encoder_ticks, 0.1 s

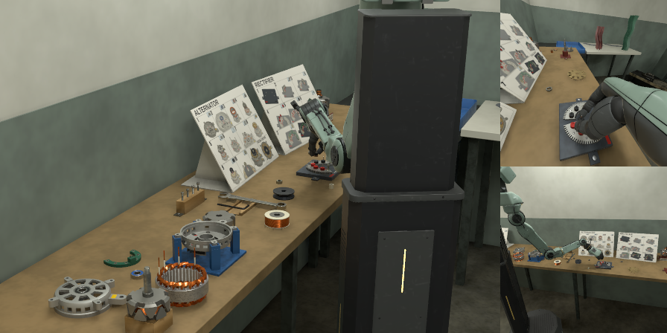R joints -10 24 79 -29 -66 83, 787 44 85, 44 23 -87, 49 -87 2, 2, tips 21 42 149, 21 73 150, 8 54 76, -13 51 67. Torso joints 725. Base. Camera -1744 479 884, 95 -8 -32, -8 -100 0
1939,2317,2949,1714,1302,2998,2,21,42,149,21,73,150,8,54,76,-13,51,67,725,0,0,2048

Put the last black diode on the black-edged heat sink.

1974,2365,2849,1706,1351,3020,0,22,48,147,22,66,148,8,54,76,-13,51,67,725,0,0,2048
